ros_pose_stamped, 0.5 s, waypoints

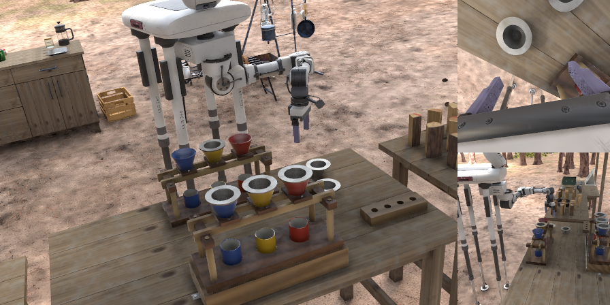R 636 110 205, -1 -1 -100, 54 -84 0, 110. Base. Camera 1988 -958 1010, -79 43 -45, 53 84 -12
pose: {position: {x: 0.6356, y: 0.1098, z: 0.2050}, orientation: {x: 0.959, y: 0.282, z: -0.005, w: 0.004}}
gripper: {position: 0.1100}
base: {forward: 0.0000, left: 0.0000, turn_left: 0.000}

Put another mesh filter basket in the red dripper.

pose: {position: {x: 0.6506, y: 0.1713, z: 0.1150}, orientation: {x: 0.959, y: 0.284, z: 0.001, w: 0.002}}
base: {forward: 0.0001, left: -0.0002, turn_left: 0.000}
